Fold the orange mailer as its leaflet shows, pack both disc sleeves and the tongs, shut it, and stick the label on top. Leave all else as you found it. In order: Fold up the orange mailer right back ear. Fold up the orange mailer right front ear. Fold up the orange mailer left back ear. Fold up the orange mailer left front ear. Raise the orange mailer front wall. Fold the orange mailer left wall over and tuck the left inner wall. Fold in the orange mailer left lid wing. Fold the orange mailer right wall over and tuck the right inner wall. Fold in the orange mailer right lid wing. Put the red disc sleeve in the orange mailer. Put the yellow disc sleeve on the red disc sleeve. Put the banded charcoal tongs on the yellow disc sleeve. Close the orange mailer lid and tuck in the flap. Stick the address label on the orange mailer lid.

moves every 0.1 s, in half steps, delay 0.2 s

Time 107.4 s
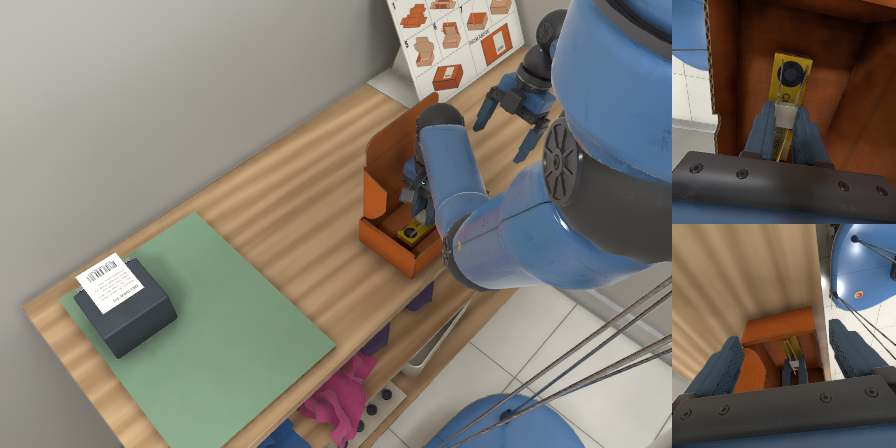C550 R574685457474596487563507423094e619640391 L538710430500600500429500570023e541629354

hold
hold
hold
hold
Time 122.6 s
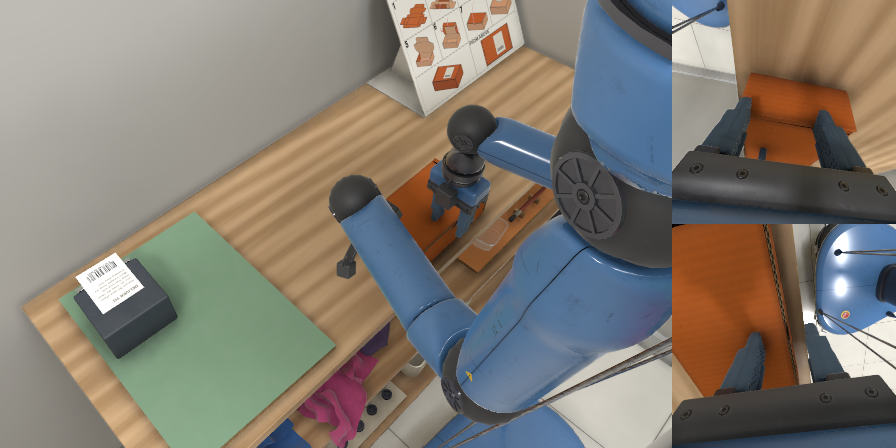C550 R548699421499600500572500431045e619641383 L520699408529591531426500568070e538640318

R524464511511488506540 L405462453481452524500
R527470514512486507540 L400470449480448525500
R526476515512486507540 L397472449479448527500
R525478517512486507540 L394472450479448527500
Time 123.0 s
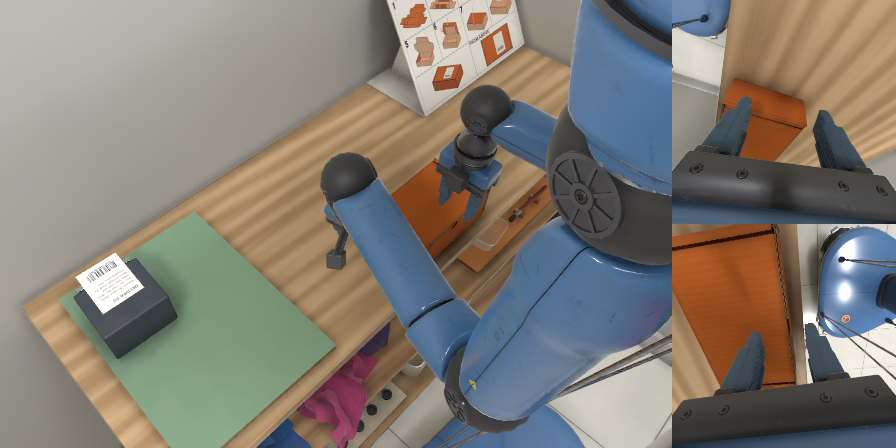C550 R552690423496600506577507437046e625641380 L503688400506597525410494543061e539640316

R526478518515486507527 L394472450479448527500
R526478515515486507500 L397472447479446527500
R526478515512486507500 L399470443479446527500
R527478514512486507500 L401470442479448527500
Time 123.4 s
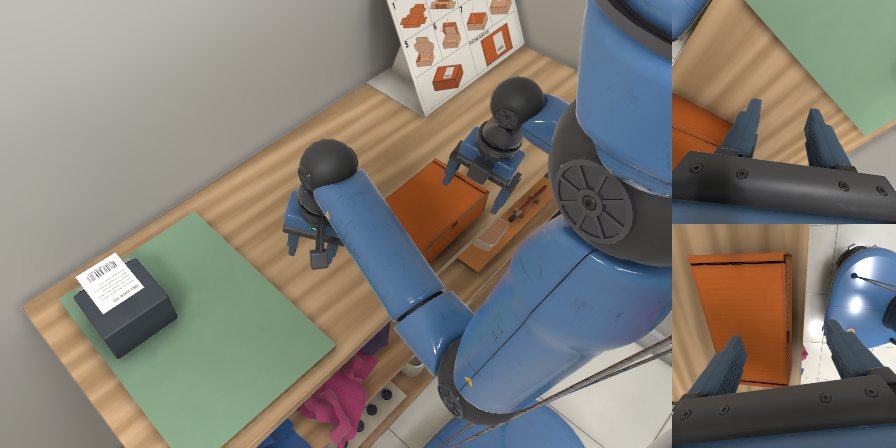C550 R558684427489598516583518447094e632640375 L480682389480598507403479507050e535640320

R527478514512486507500 L401468445479448527500
R526478515512486507500 L403468446479446527500
R525478517513486506500 L403466446479446527500
R526478515513486506500 L404466444477448525500
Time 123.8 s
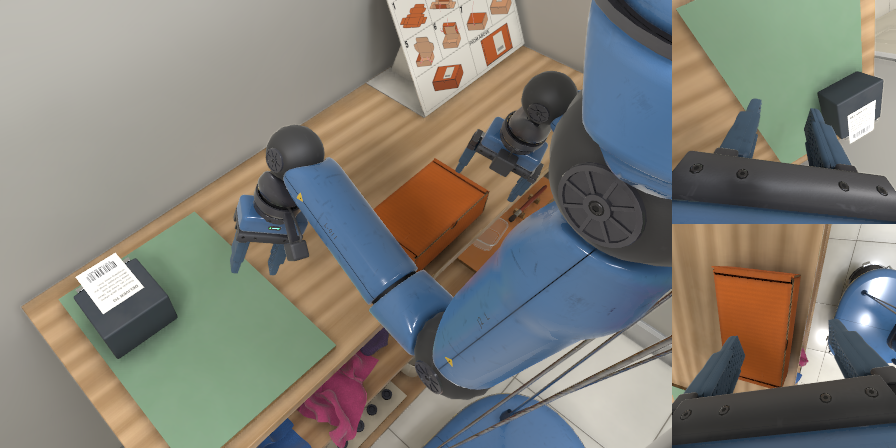C550 R564679430482596523587527458094e639639369 L458675377463591481413459474050e527638328

R526478515514486508500 L405466443479448527500
R523480513512486507500 L407466444479448527500
R515488507508492503500 L409464444480448525500
L411464445480448525500
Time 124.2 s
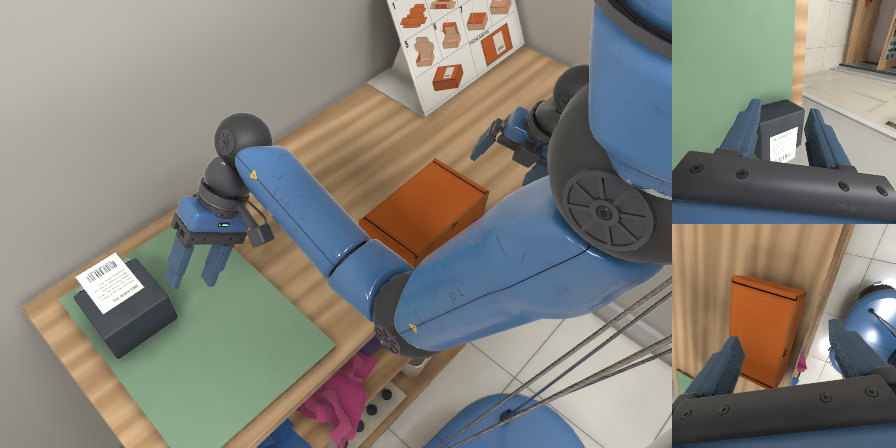C550 R570674433474592530589535471094e643636362 L437668365460578452439438451050e514631338

R500500500 L416470451481452524500
L424472458483456522500
L446478468488468516500
L477488484494486508500
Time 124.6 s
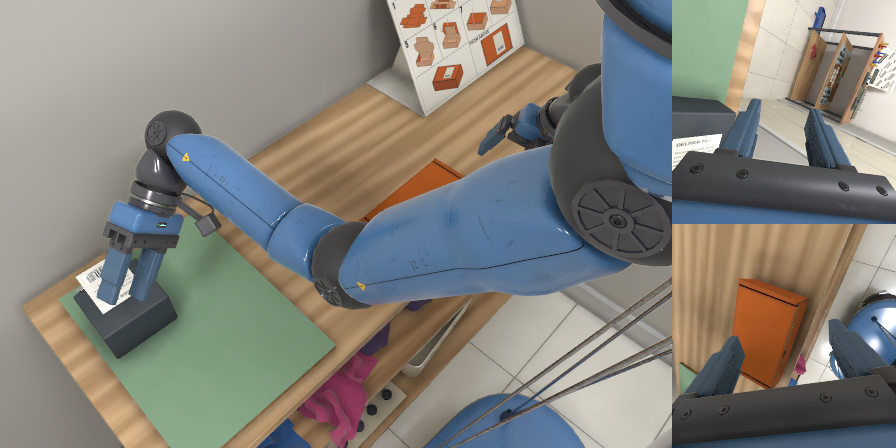C550 R571673434472591532589537474094e644636361 L418661354470562428472422444050e495618347

L497496495
hold
hold
hold
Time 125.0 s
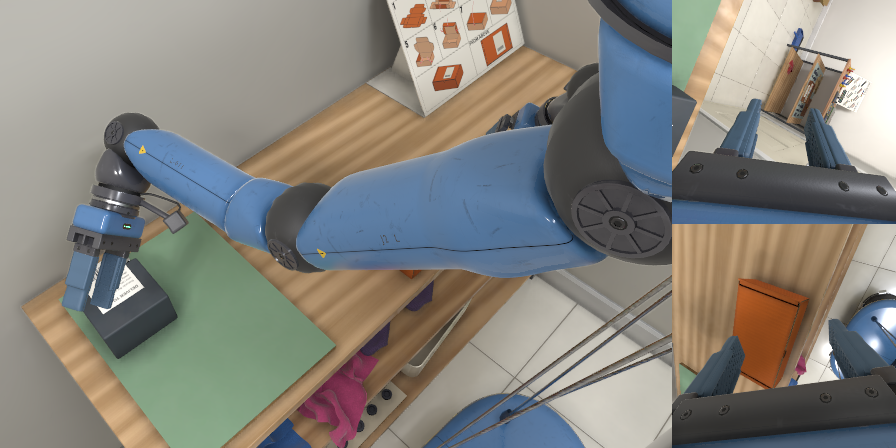C550 R571673434472591532589536474094e644636361 L412659351474557422482418446050e491613349

B500501499
B499505494
B498513483
B496522470
